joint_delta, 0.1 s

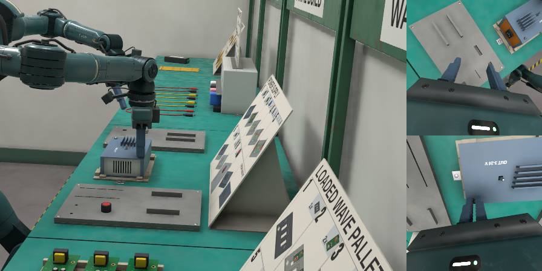R joints 88 21 -96 80 -91 83 -130, 516 -75 73, 0 0 -100, -16 99 0, 8. L joints 84 80 -92 120 -90 49 -8, 448 272 114, 40 -41 -82, -71 -70 0, 60. Torso joints 333. Base. Camera 674 -1444 508, 0 96 -27, 100 2 5

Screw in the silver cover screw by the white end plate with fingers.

R498499503499497503785492
